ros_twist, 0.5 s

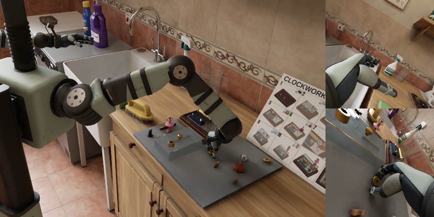R 398 -515 25, 0 0 -100, 77 64 0, 34, tips 12 16 104, 20 63 105, 5 62 105, -9 34 56. L 534 200 271, 19 -97 -15, -98 -19 0, 81, tips 13 10 103, 18 -89 104, 3 -89 105, -11 -90 102. Base. Camera -514 -808 761, 75 42 -51, 50 -86 3

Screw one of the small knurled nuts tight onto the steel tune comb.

right_twist: {linear: {x: 0.000, y: 0.000, z: 0.000}, angular: {x: 0.00, y: 0.00, z: 0.00}}
right_gripper: {position: 0.025}
right_thumb: {thumb_x: 0.000, thumb_y: 0.007, thumb_z: 0.000}
right_index: {index_x: 0.000, index_y: -0.010, index_z: 0.001}
right_middle: {middle_x: 0.000, middle_y: -0.006, middle_z: -0.001}
right_ring: {ring_x: 0.000, ring_y: 0.000, ring_z: 0.000}
left_twist: {linear: {x: 0.000, y: 0.000, z: 0.000}, angular: {x: 0.00, y: 0.00, z: 0.00}}
left_gripper: {position: 0.081}
left_thumb: {thumb_x: 0.000, thumb_y: 0.000, thumb_z: 0.000}
left_index: {index_x: 0.000, index_y: 0.000, index_z: 0.000}
left_middle: {middle_x: 0.000, middle_y: 0.000, middle_z: 0.000}
left_ring: {ring_x: 0.000, ring_y: 0.000, ring_z: 0.000}
cmd_vel: {linear: {x: 0.000, y: 0.000}, angular: {z: 0.000}}
